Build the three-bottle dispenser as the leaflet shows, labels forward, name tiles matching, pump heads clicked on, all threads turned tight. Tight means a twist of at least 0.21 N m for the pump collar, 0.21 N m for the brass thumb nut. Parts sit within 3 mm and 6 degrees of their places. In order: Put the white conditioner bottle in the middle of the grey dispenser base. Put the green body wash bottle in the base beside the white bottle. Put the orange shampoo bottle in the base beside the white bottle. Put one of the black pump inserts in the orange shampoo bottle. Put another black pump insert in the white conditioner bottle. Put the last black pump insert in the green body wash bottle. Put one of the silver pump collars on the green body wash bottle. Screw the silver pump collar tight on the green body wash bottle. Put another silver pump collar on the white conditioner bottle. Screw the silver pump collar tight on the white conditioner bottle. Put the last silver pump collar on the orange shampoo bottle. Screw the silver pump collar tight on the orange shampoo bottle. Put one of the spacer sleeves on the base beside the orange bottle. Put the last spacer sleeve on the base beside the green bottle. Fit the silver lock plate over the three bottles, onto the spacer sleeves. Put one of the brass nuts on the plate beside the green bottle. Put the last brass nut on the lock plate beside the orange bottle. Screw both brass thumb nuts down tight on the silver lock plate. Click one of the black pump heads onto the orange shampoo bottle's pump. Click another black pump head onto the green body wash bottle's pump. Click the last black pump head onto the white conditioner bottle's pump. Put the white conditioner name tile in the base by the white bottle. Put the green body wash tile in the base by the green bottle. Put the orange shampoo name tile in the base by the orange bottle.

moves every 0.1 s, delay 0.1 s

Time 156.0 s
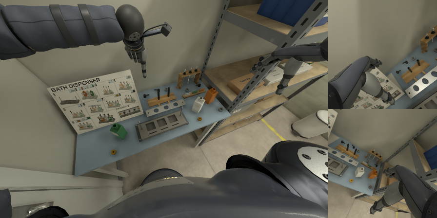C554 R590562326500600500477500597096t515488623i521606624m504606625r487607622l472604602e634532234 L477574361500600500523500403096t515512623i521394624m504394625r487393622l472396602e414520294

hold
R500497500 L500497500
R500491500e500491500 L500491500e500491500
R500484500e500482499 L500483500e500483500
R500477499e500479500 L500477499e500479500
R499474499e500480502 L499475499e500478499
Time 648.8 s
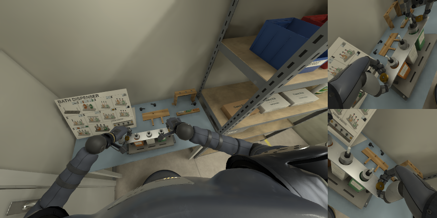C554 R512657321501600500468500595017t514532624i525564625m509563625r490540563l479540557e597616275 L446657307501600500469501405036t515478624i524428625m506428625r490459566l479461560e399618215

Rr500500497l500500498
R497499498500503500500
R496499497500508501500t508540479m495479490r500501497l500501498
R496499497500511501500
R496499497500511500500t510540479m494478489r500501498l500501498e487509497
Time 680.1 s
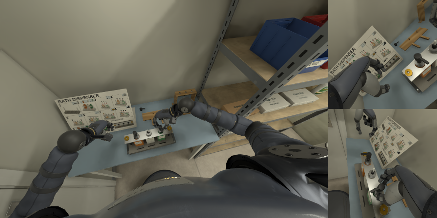C554 R496645320488595472411503546031t515522624i524569625m506569625r490542558l478541553e598605294 L429636306500600500505500400037t515479624i524427625m506428625r490459566l479461560e396615214

Rl500500503
Rr500500502l500500502
Rm500500501r500500502
hold
Rr500500502l501500501
R500500500503499499500
R500500497516495494500
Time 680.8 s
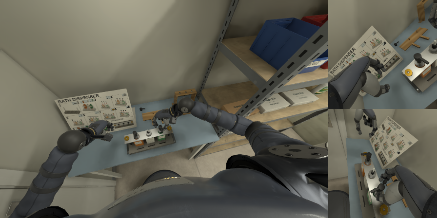C554 R496645320488595472411502546033t515523624i523571626m506571626r490541564l478540558e598605294 L429636306500600500505500400037t515479624i524427625m506428625r490459566l479461560e396615214

R499499495527493489500t500504500i500495500m500495500r500499501l500499501
R499498497521495492500t500512500i500487500m500487500
R499498499t500512500
Rt500510500i500493499m500494499
Rt500502499i500497499m500497499
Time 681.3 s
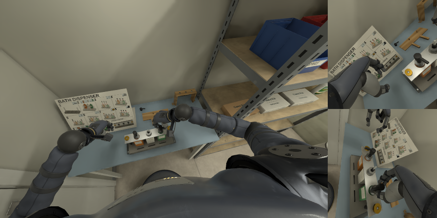C554 R496645320500600500408500539016t515530625i524561626m506562626r490540566l479539560e596606295 L429636306500600500505500400037t515479624i524427625m506428625r490459566l479461560e396615214

Rt501509497i499495498m500495497r500501498l500501498
Rt502515494i498491497m500491496r500500497l501500497
Rt502518494m500491496l501501497
R500500499500501500500t502518494i498490497m500490496r500500497l501501497
R500500500500508500500r500500497
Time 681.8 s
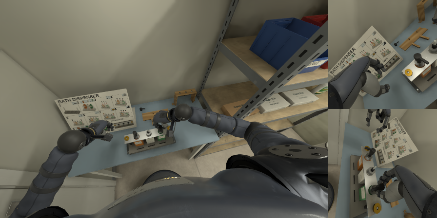C554 R496645320500600500408500539014t515531624i524560626m506561626r490540563l479539557e596606294 L429636306500600500505500400037t515479624i524427625m506428625r490459566l479461560e396615214

R500500500500515500500t501513496i499493498m499493497r500500498
R500500500500511500500t500505499i500498499m499498499r500500501l500499501
Rt501499500i500501500m500501500r500500502
R500500500500501500500t501498500i500503500m500502500
Rt502497500i499504500m500503500
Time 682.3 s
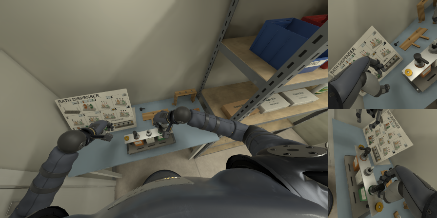C554 R496645321500600500415500552016t513530624i524560626m506562626r491540562l479539556e595609292 L429636306500600500505500400037t515479624i524427625m506428625r490459566l479461560e396615214

Rt501496500i500505500m500504500
Rt501493500i500509500m500508500r500500502l500500502
Rt500495500
hold
Ri500501500r500500502l500500501
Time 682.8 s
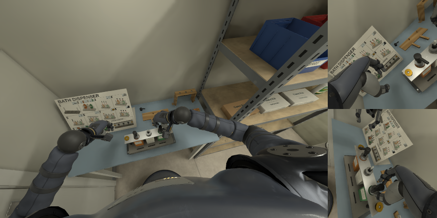C554 R496645320500600500415500553031t515523624i524570626m506570626r491540564l479539558e595609292 L429636306500600500505500400037t515479624i524427625m506428625r490459566l479461560e396615214

Rm500500499l500500501
hold
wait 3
R500500500500481500500
R500500500500465500500t500504500i500495500m500497500
R501499502501475501500t500512500i500487500m500489500
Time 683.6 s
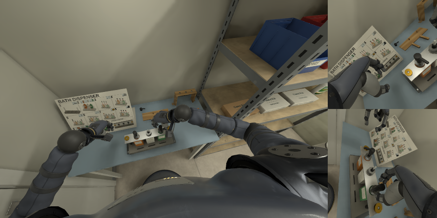C554 R496645320501600500407501536033t515522624i524571626m506571625r491540566l479539559e596607294 L429636306500600500505500400037t515479624i524427625m506428625r490459566l479461560e396615214

R500500501500491501500t500512500m500489500
Rt500510500i500493499m500490500
R500499499t500499500i500498499
Rt501507498i499494498m500498499r499500499
Rt502513496i498492498m500496498r500500497l500500498
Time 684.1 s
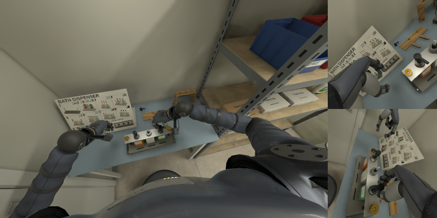C554 R496645320500600500402500521016t515529625i524561626m506560626r491540566l479539559e597602298 L429636306500600500505500400037t515479624i524427625m506428625r490459566l479461560e396615214

Rt501513496i499494498m500498498l501500497
R500500500500501500500t501513496i499493498m500497498r500500497
R500500500500507500500t501513496i499492498m499496498r500500497l501501497
R500500499500513500500t501510497i499494498l500500498
R500500499500510500500t501503499i499498499m500498499r500500501l500500501
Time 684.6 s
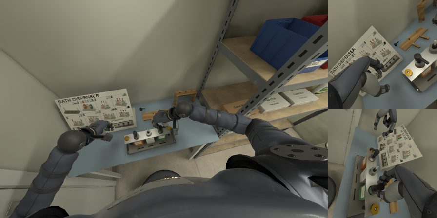C554 R496645320500600500404500528014t514531624i525560626m506561625r490540562l479540556e597603297 L429636306500600500505500400037t515479624i524427625m506428625r490459566l479461560e396615214

Rt501499500i500501500m501501500
R500500501t502498500i500503500m501502500
Rt502497500i500504500m500503500
Rt501496500i500505500m500504500
Rt500492500i499509500m500508500r500500501l500500501
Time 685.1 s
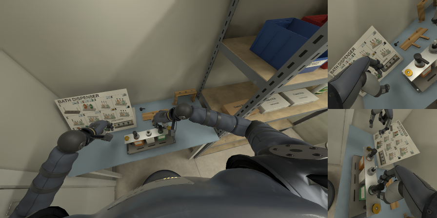C554 R496645320500600500406500534020t515528624i525563626m507564625r490540563l479539557e597605295 L429636306500600500505500400037t515479624i524427625m506428625r490459566l479461560e396615214

Rt500495500i499507500r500500502l500500502
hold
Rr500500502
Rl500500501
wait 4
R500500499
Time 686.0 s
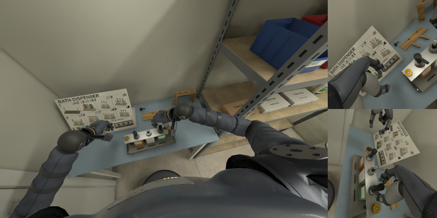C554 R496645320500600500406500534034t515522624i524571626m507571625r490540566l478539560e597605295 L429636306500600500505500400037t515479624i524427625m506428625r490459566l479461560e396615214

hold
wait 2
R501487500
R505475501500501500500
R519477506500504500500
R534485510500506500500
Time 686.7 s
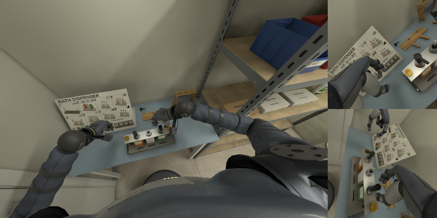C554 R498638321500600500406500535034t515522624i524571626m507571625r490540566l478539560e598603296 L429636306500600500505500400037t515479624i524427625m506428625r490459566l479461560e396615214

R543493511500507500500
R546499512500508499500
R543502512500507499500
R538503512500506500500
R533503510500505500500
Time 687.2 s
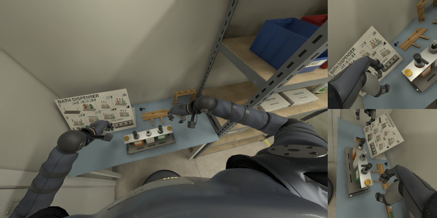C554 R521636327500600500412500548034t515522624i524571626m507571625r490540566l478539560e615590289 L429636306500600500505500400037t515479624i524427625m506428625r490459566l479461560e395615214

R527502508500505500500
R515501505
hold
hold
hold
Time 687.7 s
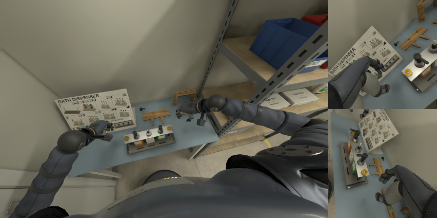C554 R530637330500600500415500552034t515522624i524571626m507571625r490540566l478539560e623581284 L429636306500600500505500400037t515479624i524427625m506428625r490459566l479461560e396615214

hold
R500499499
Re501499502 L500499500e499503502
R501499500e501502503 Le498507504
Re501507502 L500499500e497511507
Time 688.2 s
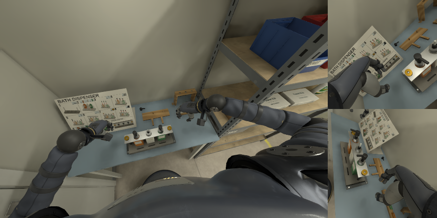C554 R530636330500600500415500552034t515522624i524571626m507571625r490540566l478539560e623580284 L429635306500600500505500400037t515479624i524427625m506428625r490459566l479461560e396614215

Re501509502 Le497513508
Re501510503 L500500500e497514509
R500500500e501509503 Le497512508
Re500507501 L500501500
R500500500 L500500500
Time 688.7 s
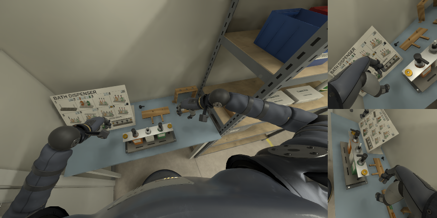C554 R530628330500600500415500552034t515522624i524571626m507571625r490540566l478539560e624577285 L429628306500600500505500400037t515479624i524427625m506428625r490459566l479461560e394614218

hold
hold
hold
L501486502500501501500t501497500i500501500m500502500
L503470507500501503500t501490498i499504499m500505498r500500499l500500498
L506465519500502504500t501496500i500502500m500502500r500501500l500500499
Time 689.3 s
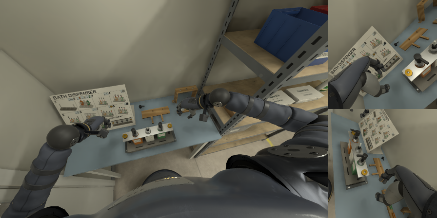C554 R530628330500600500415500552034t515522624i524571626m507571625r490540566l478539560e624578285 L429625306499600500505500400037t515479624i524427625m506428625r490459566l479461560e393614221

L510469531499502504500t500501500l500499500
L514480542499502505500m500498501r500500501l500500501
L517490549500503505500
L518496551500503505500
L518499551501502505500
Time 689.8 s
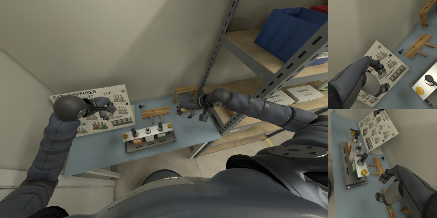C554 R530628330500600500415500552034t515522624i524571626m507571625r490540566l478539560e624578285 L435612324490600499501499400033t515477624i524429625m506429625r490460566l479461560e398611251

L518500551501502505500
L517501551501503505500
L517501551501503505500
L517501551501503505500
L518502551502502505500
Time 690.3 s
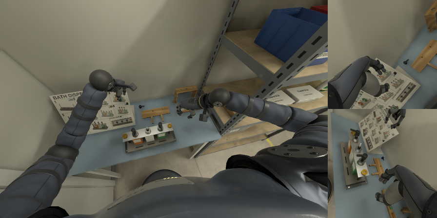C554 R530628330500600500415500552034t515522624i524571626m507571625r490540566l478539560e624578285 L444611353480598499496499400033t515477624i524429625m506429625r490460566l479461560e410604275

L517506550502502505500
L516517546502503505500
L513526538502503504500
L507521521501502503500
hold
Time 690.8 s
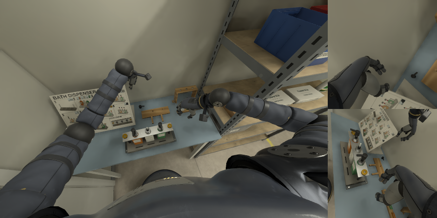C554 R530628330500600500415500552034t515522624i524571626m507571625r490540566l478539560e624578285 L453617379471596502491499400033t515477624i524429625m506429625r490460566l479461560e424596289

L499502500
hold
L499504500
L501523504501500502500
L503544506501501504500
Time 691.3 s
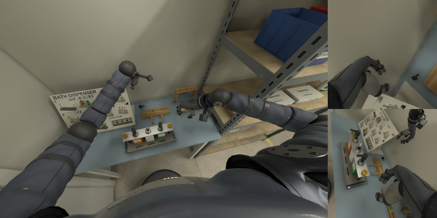C554 R530628330500600500415500552034t515522624i524571626m507571625r490540566l478539560e624578285 L453620381470595502490500400033t515477624i524429625m506429625r490460566l479461560e426596289

L504554504501502504500
L502555501501503505500
L501555499501503505500
L501553499502503505500
L501548499502502504500
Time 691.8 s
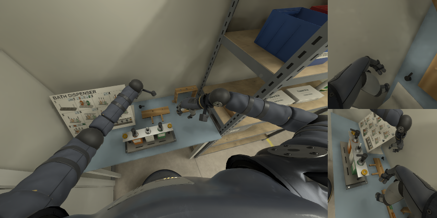C554 R530628330500600500415500552034t515522624i524571626m507571625r490540566l478539560e624578285 L454647382462592505487500401033t515477624i524429625m506429625r490460566l479461560e431603285

L502543499501502504500
L501535500
L501526499501501501500
L500514499501501501500
hold
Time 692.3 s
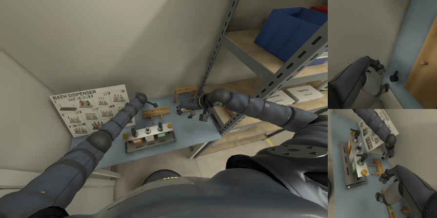C554 R530628330500600500415500552034t515522624i524571626m507571625r490540566l478539560e624578285 L454669382456590507484500401033t515477624i524429625m506429625r490460566l479461560e438606284

L499500500500500500500
hold
L500501500e497498502
L500508500e498496504
L498516500e502495505
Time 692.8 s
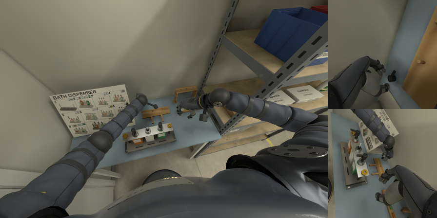C554 R530628330500600500415500552034t515522624i524571626m507571625r490540566l478539560e624578285 L454670382456589508483501401033t515477624i524429625m506429625r490460566l479461560e438606284

L499517499e505494506
L499513500e505494505
L500508500e504497503
hold
hold
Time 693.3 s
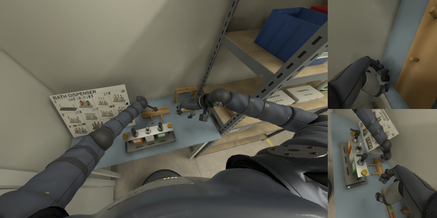C554 R530628330500600500415500552034t515522624i524571626m507571625r490540566l478539560e624578285 L454677382456589508483500401033t515477624i524429625m506429625r490460566l479461560e440603287

Lt500496500i500504500m500504500
Li500505500m500505500
Lt500496500m500505500
Lt500496500i500505500m500505500
Li500505500m500505500
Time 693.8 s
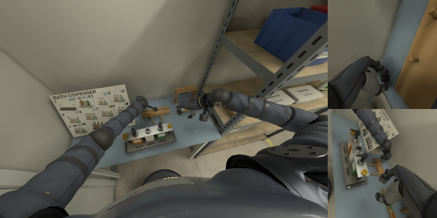C554 R530628330500600500415500552034t515522624i524571626m507571625r490540566l478539560e624578285 L454677382456589508483501401024t515473624i524434625m506434625r490460566l479461560e440603287

Lt500497500i500505500m500505500
Lt500497500i500505500m500505500
Lt500501500i500505500m500506500
Lt500499500i500501500m500501500
Lt501489497i499504498m500504497r500500499l500500499
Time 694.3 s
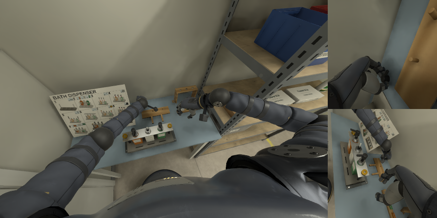C554 R530628330500600500415500552034t515522624i524571626m507571625r490540566l478539560e624578285 L454677382456589508483501401017t515472625i524440626m506440626r490460566l479461560e440603287

Lt502477493i498507497m499508495r500500497l501500497
Lt503472490i498512496m499512494
Lt502477492i498510496m499510495r500500497
Lt502483495i499509497m500509497r500500497l501499497
hold
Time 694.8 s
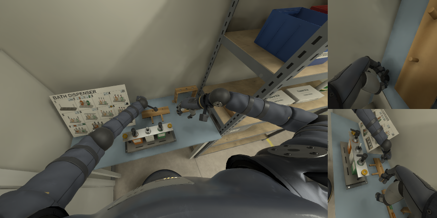C554 R530628330500600500415500552034t515522624i524571626m507571625r490540566l478539560e624578285 L454677382456589508483501401014t515469624i523440625m506440625r490460563l479461557e440603287

Lr500500497
Lt502482494m499509496r500500497l500500498
L500497500
L500484498500504500500r499499497l500500498
L500470496500510500500
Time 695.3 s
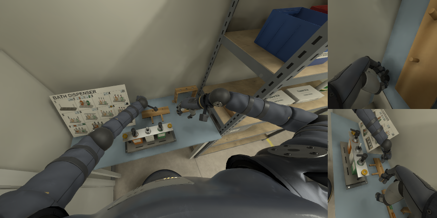C554 R530628330500600500415500552034t515522624i524571626m507571625r490540566l478539560e624578285 L454676382456589508483500402014t515469624i524440625m506440625r491460559l479460553e440603286

L502462488500515500500t502481494i498510497l500499499
L506459478500519500500t502477492i498512496m500511495r500499499l500499499
L510462468500521500500t503475490i497513495m500512494e451497482
L514466460499522500500r500499499l500499499
L516470455499523500500r500499499
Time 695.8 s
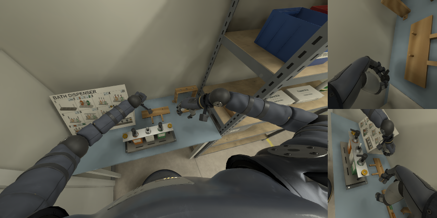C554 R531628330500600500415500552034t515522624i524571626m507571625r490540566l478539560e624578285 L458655372461589523452501412014t515469624i524440625m506441625r490458557l479459551e417604279

L516474452499523500500i498513495
L516476452499522500500
L517476452499522500500
L517475452499523500500
L516475453500523500500e474482490
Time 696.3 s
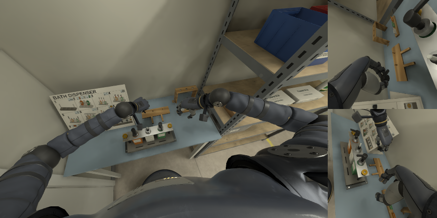C554 R531628330500600500415500552034t515522624i524571626m507571625r490540566l478539560e624578285 L468641346473589537420501440014t515469624i523440625m506441625r490458556l478458551e398600268

L516475453500523500500
L516477453499522500500
L515481457499520500500
L514488462499518500500
L510500473499514500500
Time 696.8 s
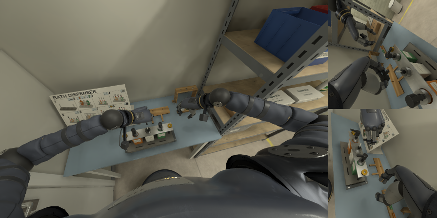C554 R530628330500600500415500552034t515522624i524571626m507571625r490540566l478539560e624578285 L477628322490589545403501477014t515469624i523440625m506441625r490458556l478458551e386591264

L506512484499509499500
L503512493499505499500t502478492i498512496m499511495r499499500
Lt501483495i499509497m500508497
hold
Lm500508496
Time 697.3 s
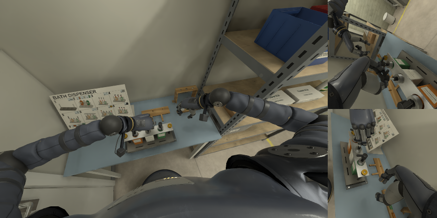C554 R530628330500600500415500552034t515522624i524571626m507571625r490540566l478539560e624578285 L479632315496589545401501489014t515469624i524440625m506440625r490457556l478458551e385591261

hold
L499500500498500499500
L497500500496500499500
hold
hold
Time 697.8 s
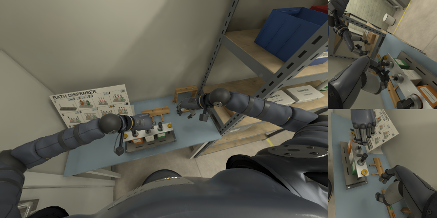C554 R530628330500600500415500552034t515522624i524571626m507571625r490540566l478539560e624578285 L479632316497591542401502489014t515469624i524440625m506440625r489457556l478458551e384590262

hold
hold
hold
hold
L500501499
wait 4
L500501501499499499500
